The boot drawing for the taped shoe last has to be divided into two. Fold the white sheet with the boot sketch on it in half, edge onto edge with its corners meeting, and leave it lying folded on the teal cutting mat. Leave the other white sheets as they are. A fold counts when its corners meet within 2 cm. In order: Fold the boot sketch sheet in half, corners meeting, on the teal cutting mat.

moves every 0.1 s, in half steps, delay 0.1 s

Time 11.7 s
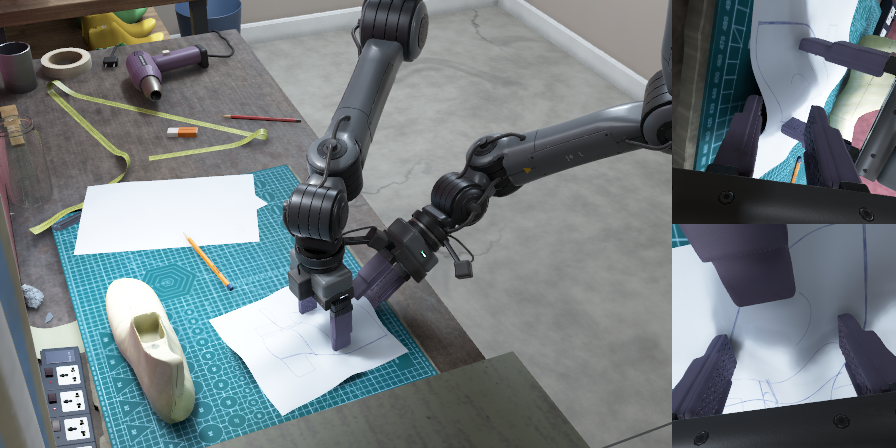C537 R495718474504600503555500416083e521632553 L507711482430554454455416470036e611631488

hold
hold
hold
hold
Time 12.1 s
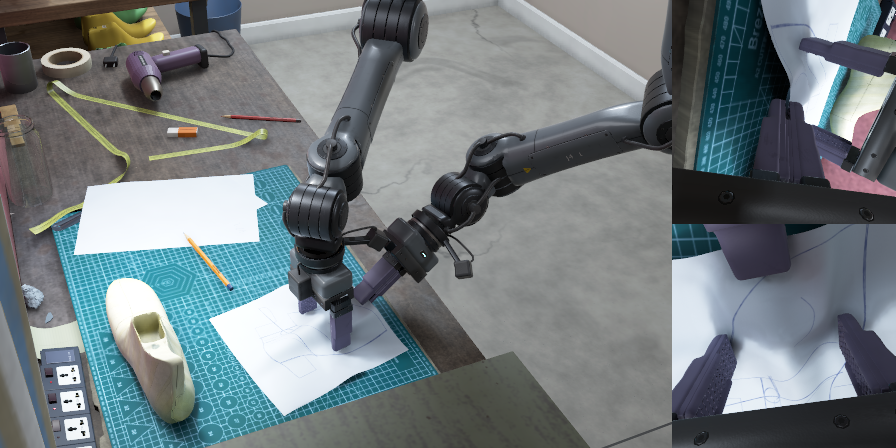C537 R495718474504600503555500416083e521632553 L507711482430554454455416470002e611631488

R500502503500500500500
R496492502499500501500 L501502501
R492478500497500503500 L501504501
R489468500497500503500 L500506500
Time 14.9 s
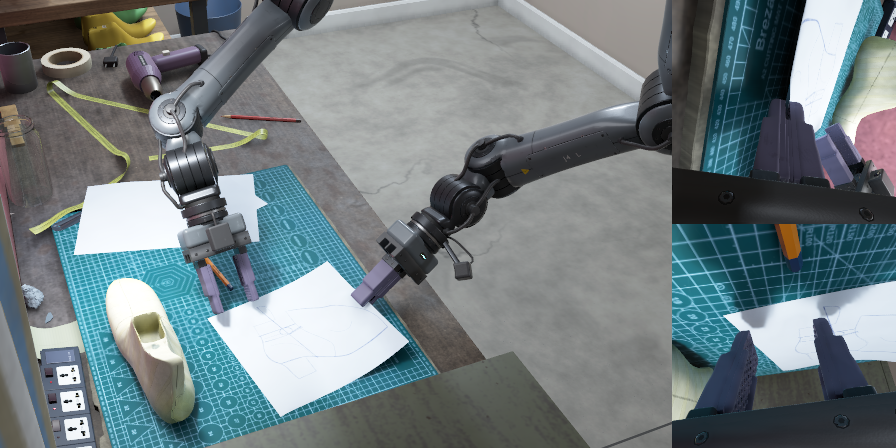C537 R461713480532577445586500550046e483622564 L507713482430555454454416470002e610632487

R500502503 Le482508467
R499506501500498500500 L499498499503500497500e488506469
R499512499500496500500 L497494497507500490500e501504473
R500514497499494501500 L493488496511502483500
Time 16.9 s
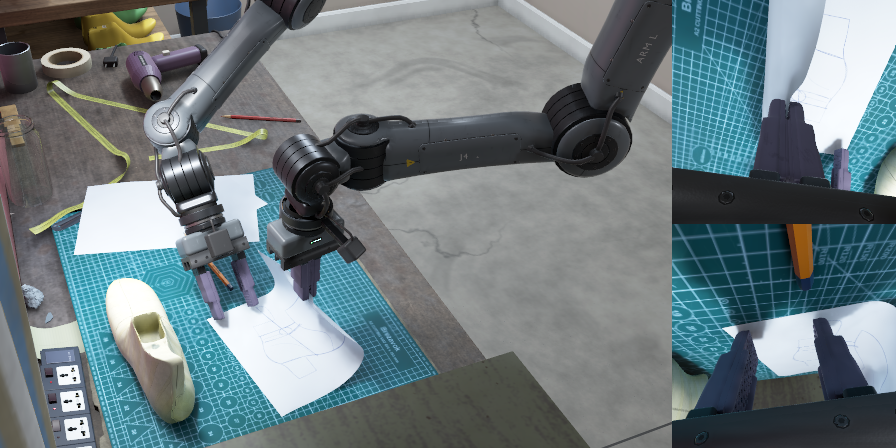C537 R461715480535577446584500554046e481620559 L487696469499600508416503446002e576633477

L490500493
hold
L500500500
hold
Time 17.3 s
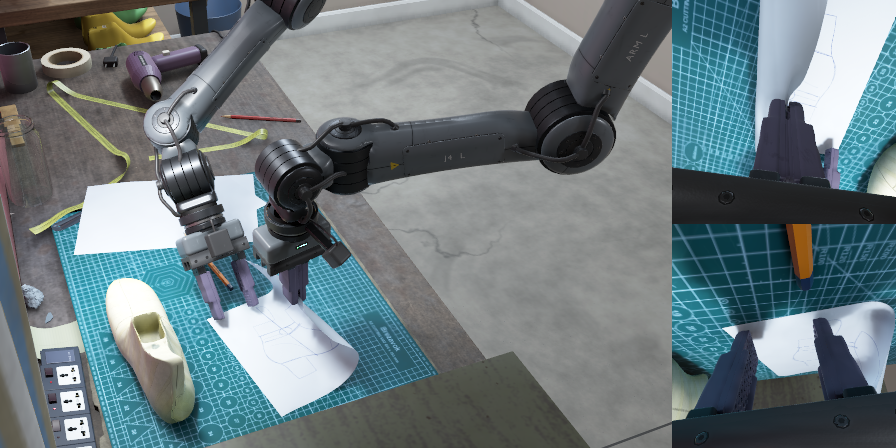C537 R461715480535577446584500554046e481620559 L484696468500600508416505446002e571632476

hold
hold
Le510502495
hold
hold
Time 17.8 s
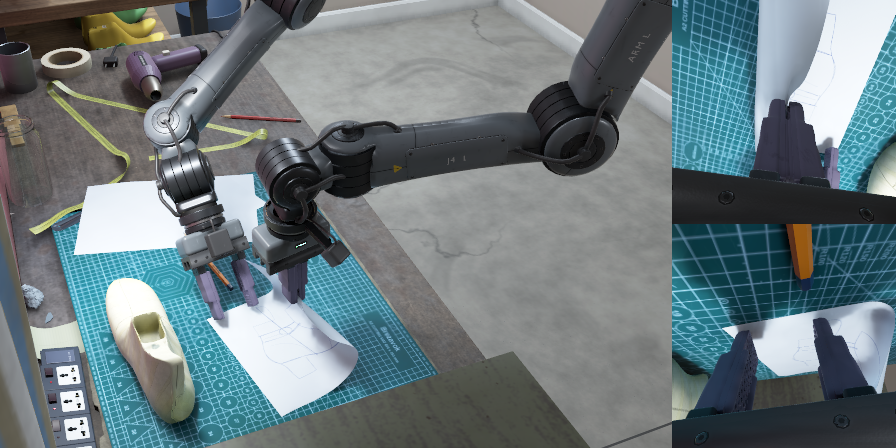C537 R461715480535577446584500554046e481620559 L484696467501600508416505446002e572632476

Le504502496
hold
Le498500493
hold
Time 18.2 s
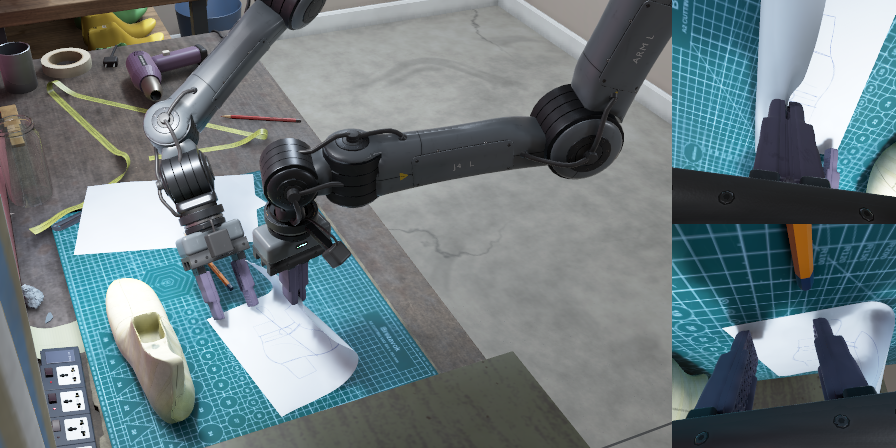C537 R461715480535577446584500554046e481620559 L484696468500600508416505446002e573632475

L498502496500500500526e491498489
L484504493500498503500e483496484
L470506482497496506500e474494478
R497498503500498500500 L464510480
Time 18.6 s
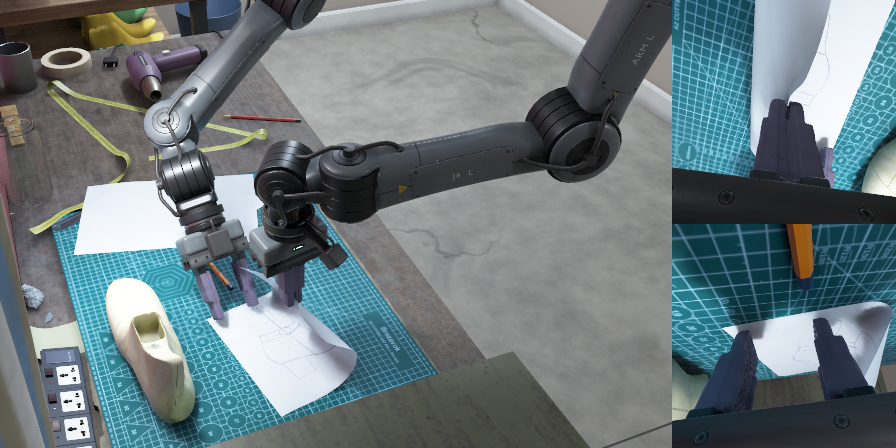C537 R461715480535577446584500554046e481620559 L482697466499600507416503445002e571632472

R493490504500496500500 L465512478499498504500
R484478520500500500500 L465514478
R476472537500504503500 L468518478
R477470547500510503500 L470524482
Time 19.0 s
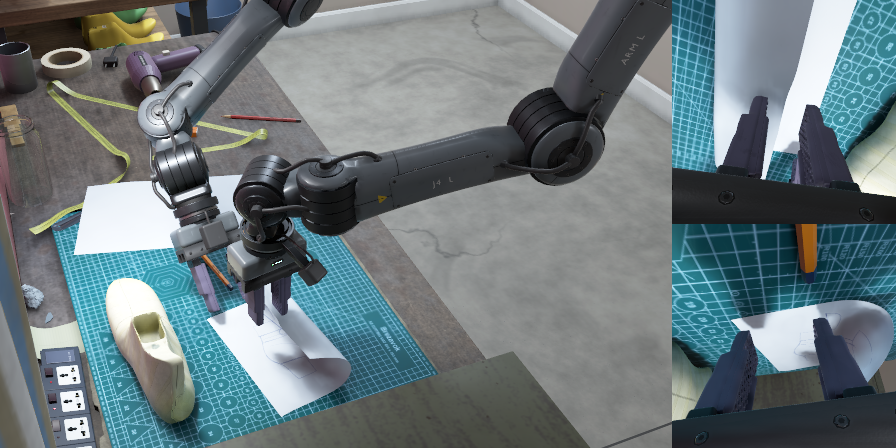C537 R459712483535577446584500554046e480620562 L474700461496600506417500444028e565630467

R481468543502514504500 L473528482
R498472528504526507500 L475530482
R513474512507540507500 L477532484
R526476505509560508500 L484536488497500500500
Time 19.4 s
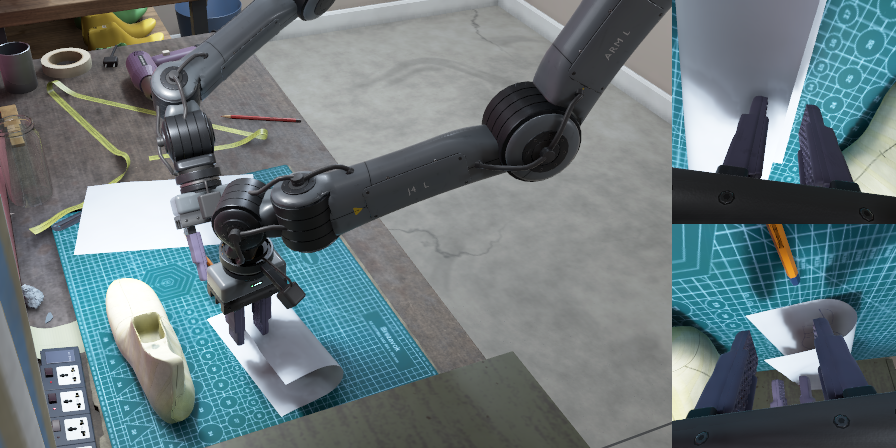C537 R456706491522580444591503540046e486624579 L468706458496600507417501444028e556626463

R524476504510574510500 L486536489496500499500
R525480499506580508500 L488534492494500497500
R520486491500582506500 L490530493494500497500
R525494477497578500500 L494522495494500497500
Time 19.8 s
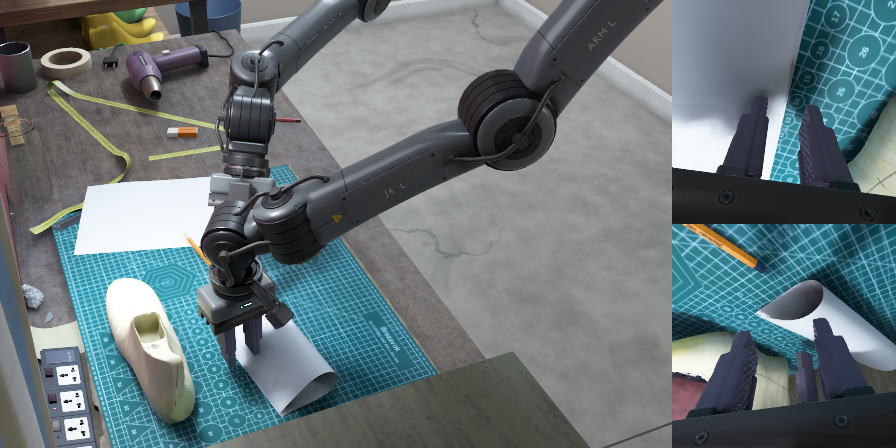C537 R461701491486583446599507486046e509631593 L465714456498600503417500444028e547620460

R529502464496576496500 L500518497
R531506455494570497500 L499514499497500497500
R533506454493560499500 L499510499
R523504467494540500500 L499506499
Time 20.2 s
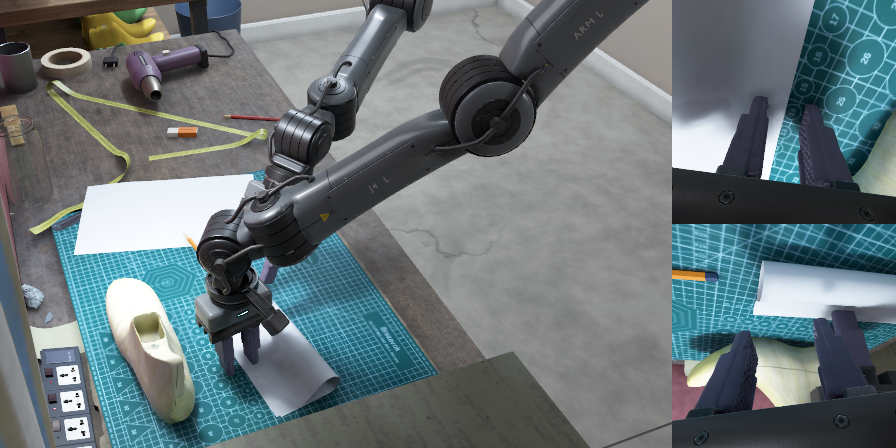C537 R468701483462582458577503437046e526634587 L464718455500600501417501444028e541615461

R511502483499518501500 L503506500499500501500
R501502496 L501506501
hold
hold
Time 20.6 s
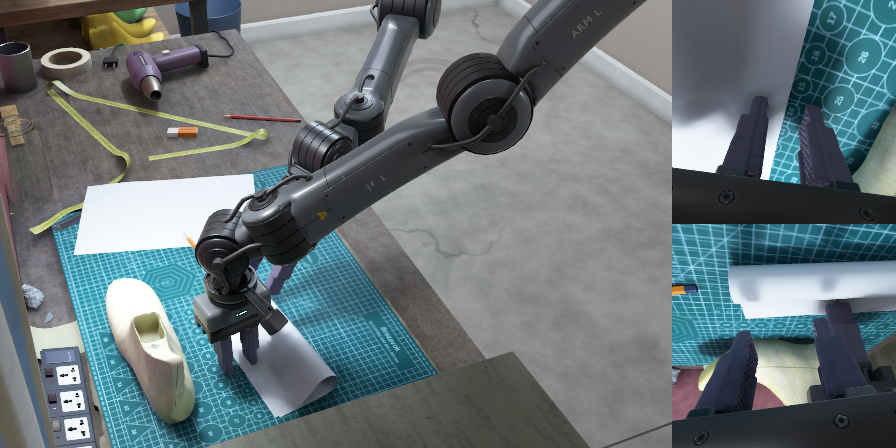C537 R470701480457582462568502427046e529634580 L464718455500600500417500444028e540615461

hold
hold
Re478500509
Re461498515
R504502490500504500540e470500497
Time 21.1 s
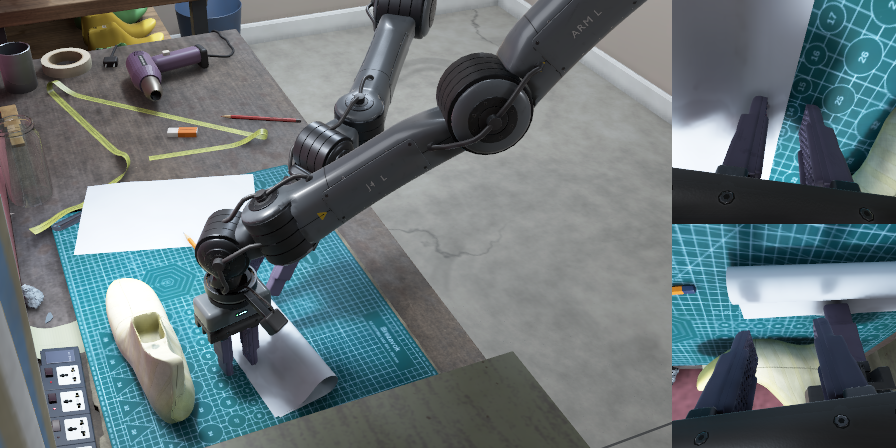C537 R470701480457582462568502427046e527634581 L464718455500600500417500444028e540615461

R520508464500512497540e493502458
R532516442498520496540
R536522435499522499540
R537528447500516500540
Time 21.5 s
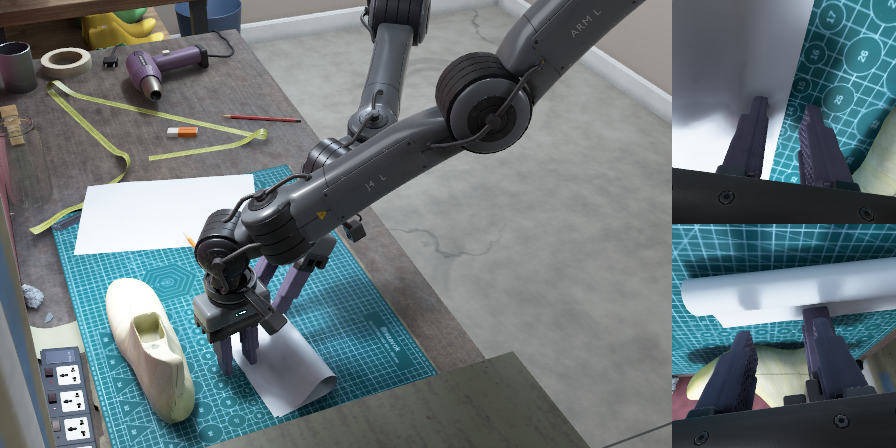C537 R474704471454582466560500420049e524635573 L464718455500600500417500444028e540615461

R530532471500508500538
R522534494
R519530507
R517524511
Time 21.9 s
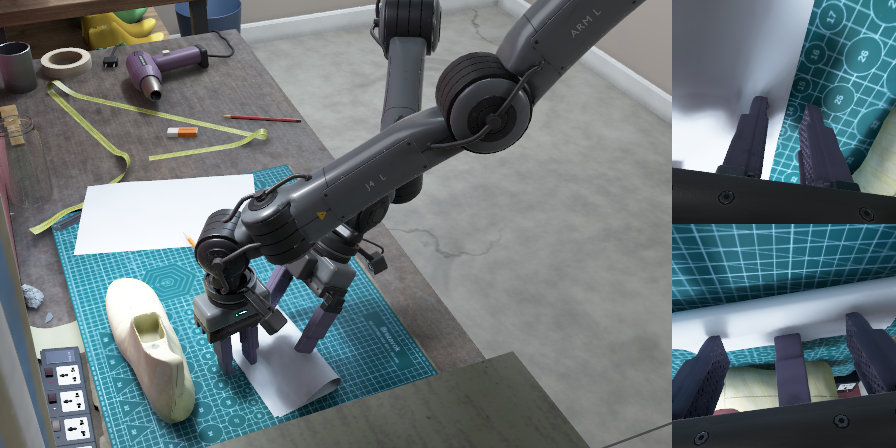C537 R480711465452582468556501417094e528634561 L464718455500600500417500444028e540615461

R514520511
R513518510
R512514508
R512510508
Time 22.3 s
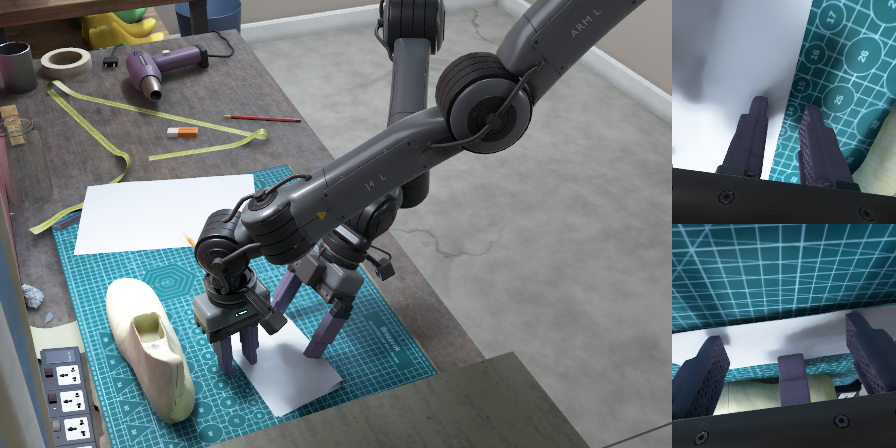C537 R483715467452582468556500417094e529634562 L464718455500600500417500444028e540615461

R509508505
R503498503
R504486504
R489476512
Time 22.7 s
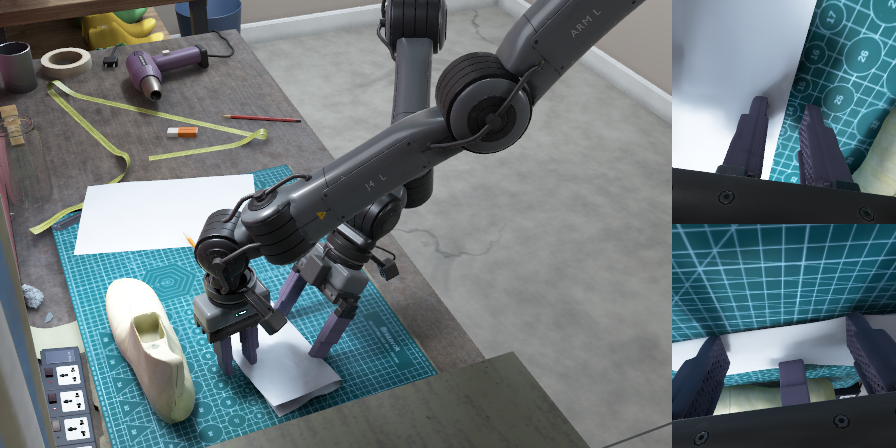C537 R485715468452582468556500417094e530634563 L464718455500600500417500444028e540615461

R467476529
R452486540
R454504537
R471516525
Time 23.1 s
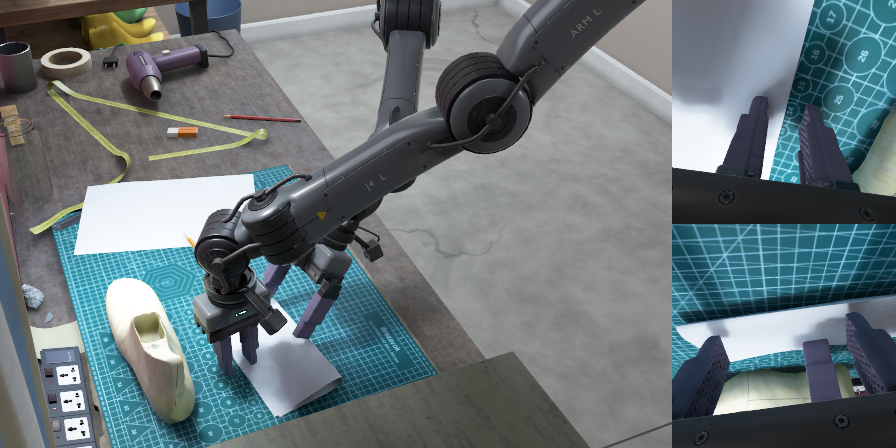C537 R477711475452582468556501417094e528635569 L464718455500600500417500444028e540615461

R495520517
R510516510
R514512508
R510510507
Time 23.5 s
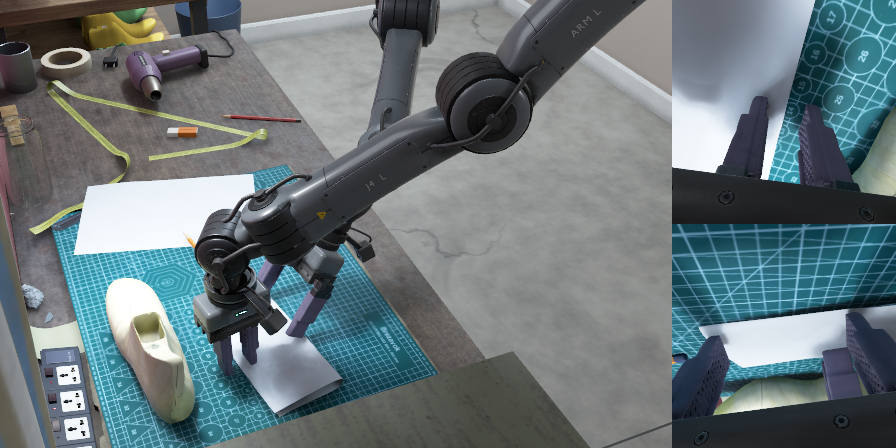C537 R476715478452582468556500417094e528635572 L464718455500600500417500444028e540615461

R506508505
R503498503
R504486504
R512476481e496500496
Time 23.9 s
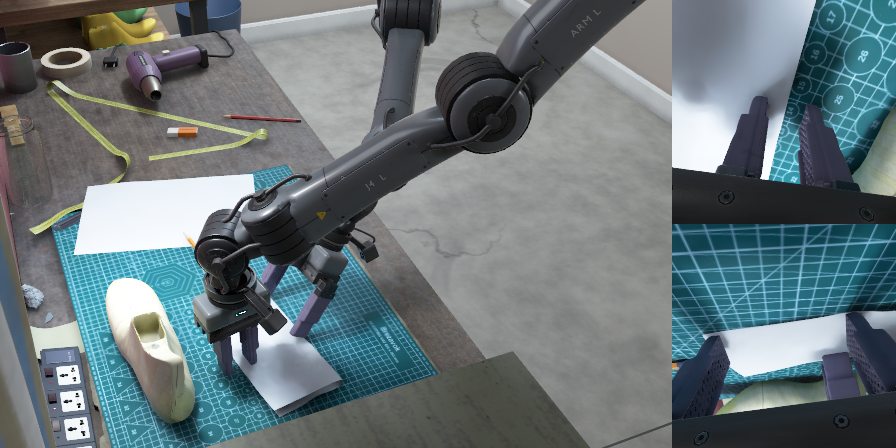C537 R478715479452582468556500417094e529635573 L464718455500600500417500444028e540615461

R528476447
R539482424
R539492424
R529502434
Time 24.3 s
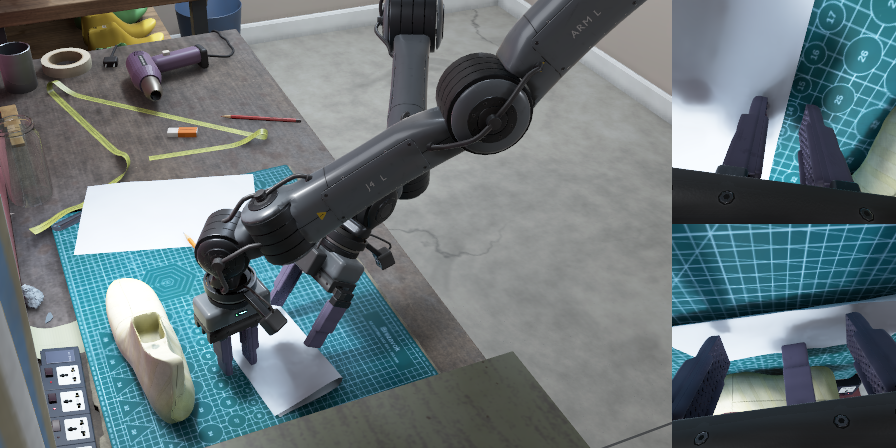C537 R484711467452582468556500417094e529634565 L464718455500600500417500444028e540615461

R528510441
R523516461e492490456
R517518488e485496486
R512518508e493500502
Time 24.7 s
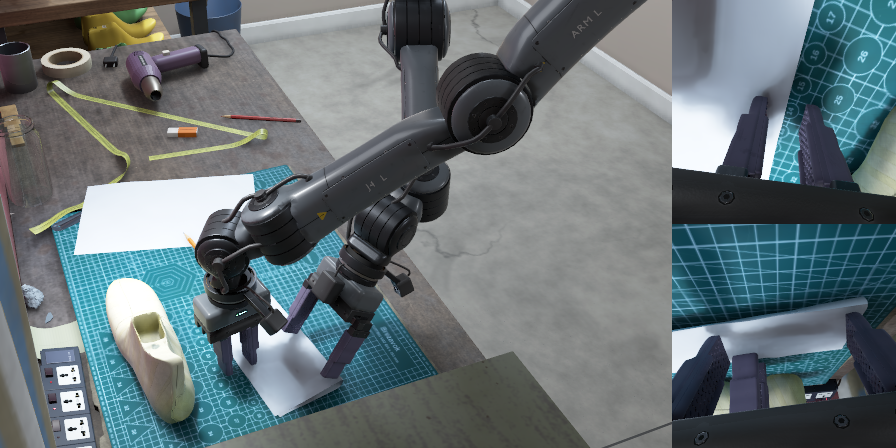C537 R489713456452582468556501417094e530632551 L464718455500600500417500444028e540615461

R514514511
R513512507
R509510505
R503498503
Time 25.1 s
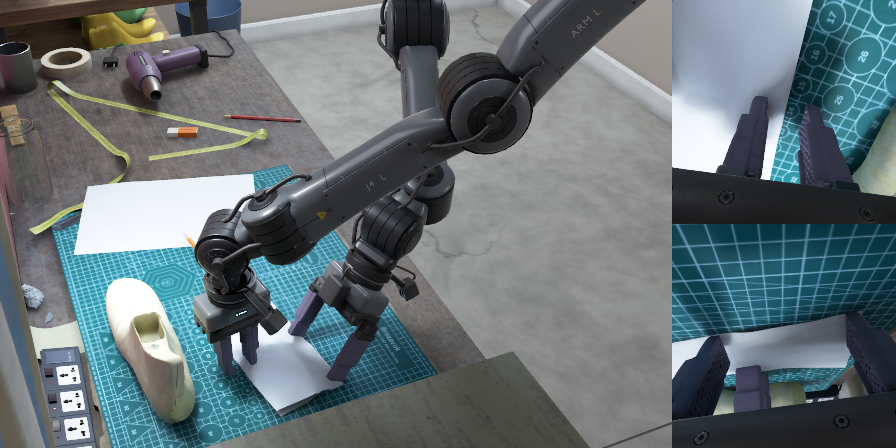C537 R491716457452582468556500417094e529632552 L464718455500600500417500444028e540615461

R503484503
R502470510 L503498500
R502462524 L503480500501500501500
R502464535e510508548 L503462500
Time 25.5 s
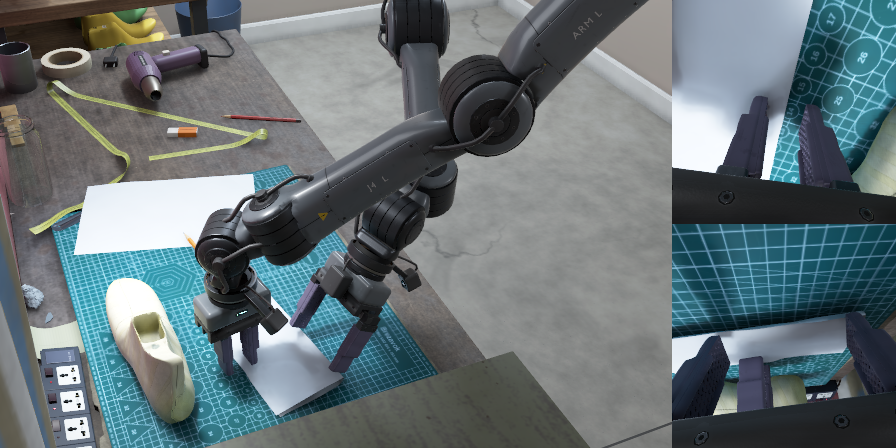C537 R492711459452582468556500417094e530632554 L464717455500600500417500444028e541615461

R504470537 L503456497501500501500
R501478525500500500500 L503466497501500501500
R497490511 L500484497
hold
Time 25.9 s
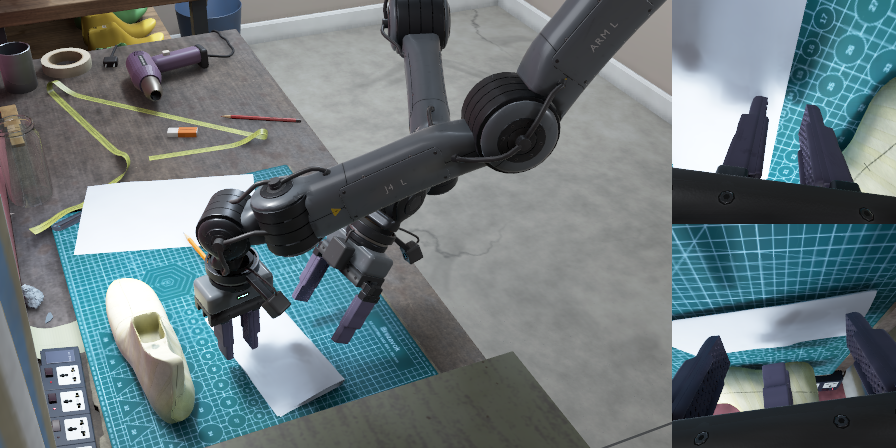C537 R492705466453582468556500417094e531634564 L465709455499600502417500444028e548621460

R500502500
hold
hold
R497490511 L507486496502500504540
R495480526 L518470490502500507540
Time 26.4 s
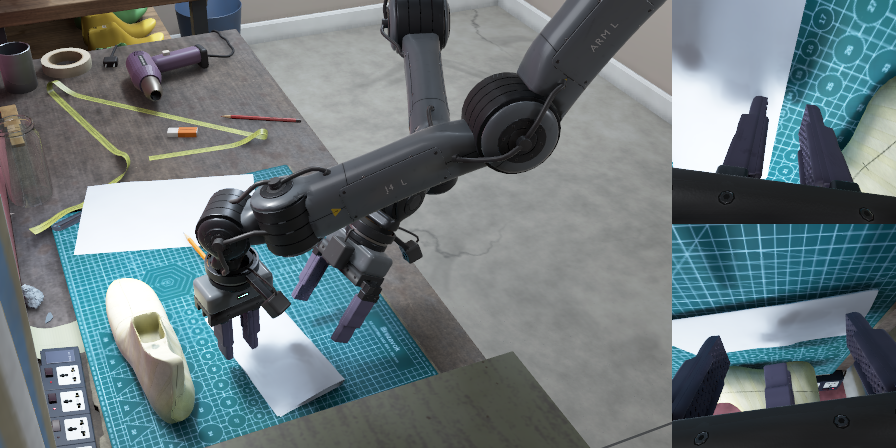C537 R492705466452582468556500417094e531634564 L465709455499600502417500444028e549621460

R496472543 L535456483503500508540
R492460553 L542440479505500513540
R489456558 L546432475505500515540
R489458555 L546434475505500515540
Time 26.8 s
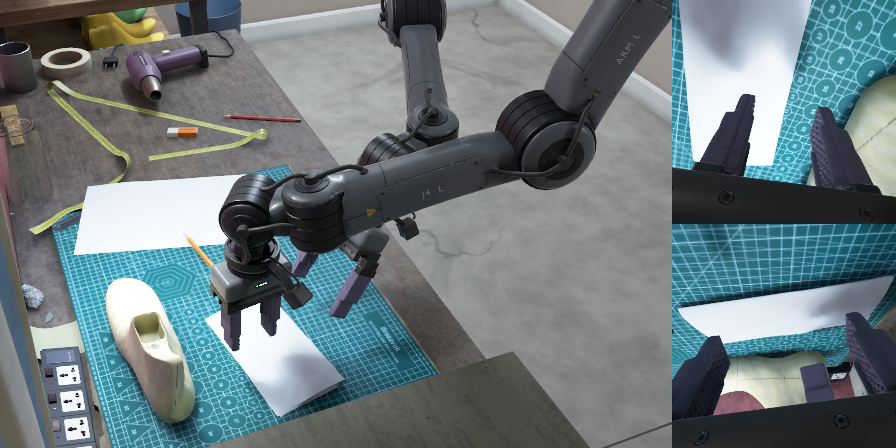C537 R491699474453582468556500417094e530635573 L471699451491600504417495444053e562628462

R491468547 L536450479503500511527
R492476531 L525466485502500507500
R495488514 L513482493502500504500
L504494496
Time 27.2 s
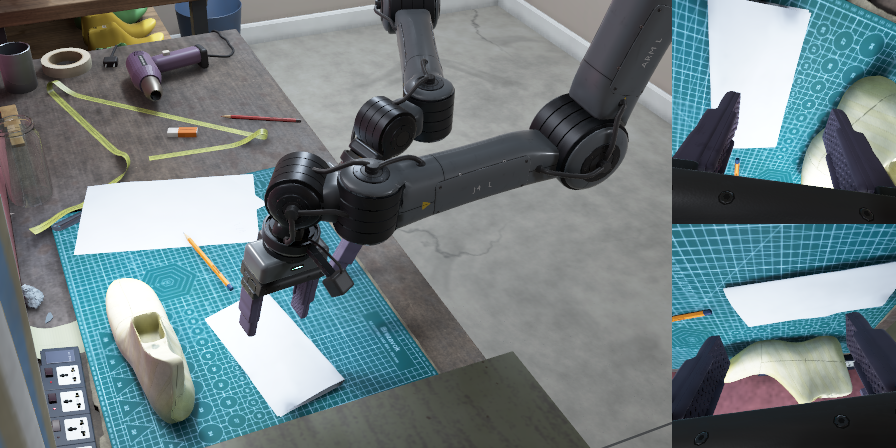C537 R489691485453582468556500417094e529634584 L479687447482598506418489444068e573632469

hold
hold
R500500500
hold
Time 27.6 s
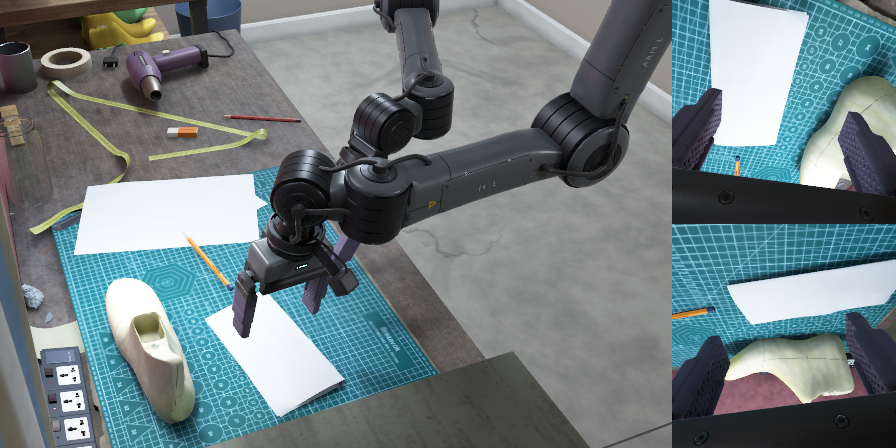C537 R489691485452582468556500417094e529634584 L479687446481598507418488444094e573632470

hold
hold
hold
hold
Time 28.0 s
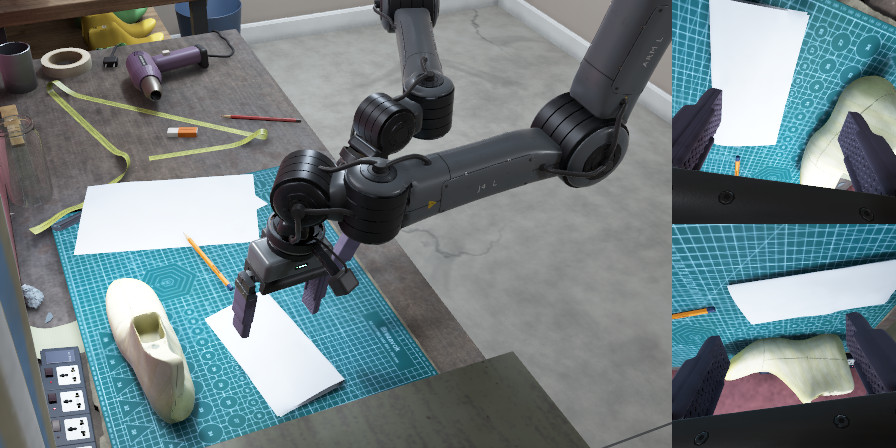C537 R489691485452582468556500417094e529634584 L479687446481598507418488444094e573632470

hold
hold
hold
hold
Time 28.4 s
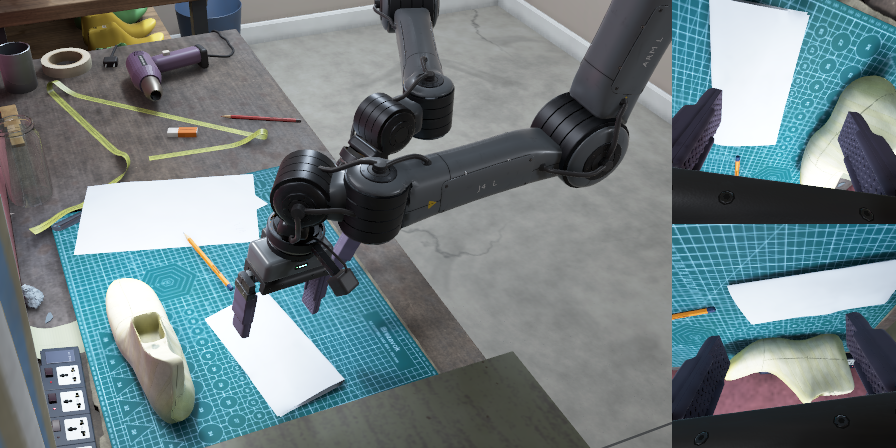C537 R489691485452582468556500417094e529634584 L479687446481598507418488444094e573632470

done
